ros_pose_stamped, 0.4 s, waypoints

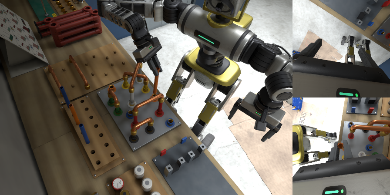R 309 -82 1011, -3 59 -81, 100 5 0, 14. L 320 310 1043, 0 0 -100, 0 -100 0, 110. Base. Camera 827 283 1682, -46 -37 -81, -66 75 4
right_pose: {position: {x: 0.3093, y: -0.0815, z: 1.0106}, orientation: {x: -0.654, y: -0.690, z: -0.215, w: 0.224}}
right_gripper: {position: 0.0142}
left_pose: {position: {x: 0.3199, y: 0.3100, z: 1.0433}, orientation: {x: 1.000, y: 0.000, z: 0.000, w: 0.000}}
left_gripper: {position: 0.1100}
base: {forward: 0.0000, left: 0.0000, turn_left: 0.000}

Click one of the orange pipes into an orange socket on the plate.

right_pose: {position: {x: 0.3081, y: -0.0810, z: 1.0016}, orientation: {x: -0.650, y: -0.695, z: -0.211, w: 0.225}}
right_gripper: {position: 0.0004}
base: {forward: -0.0001, left: -0.0001, turn_left: 0.000}
